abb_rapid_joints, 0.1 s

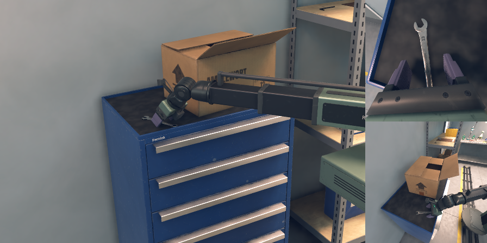R joints -38 152 152 -11 -51 18, 715 478 25, 59 26 -76, 40 -92 0, 66. Torso joints 654. Camera -801 1096 730, 83 -38 -40, -44 -90 -5
MoveAbsJ [-37.7,151.9,151.9,-11.4,-51.2,18.0], vmax, fine, tool0;
g_MoveTo 66.0;
Set_torso [654.3];

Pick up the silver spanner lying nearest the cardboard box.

MoveAbsJ [-37.7,151.9,151.9,-11.4,-51.1,18.0], vmax, fine, tool0;
Set_torso [649.2];
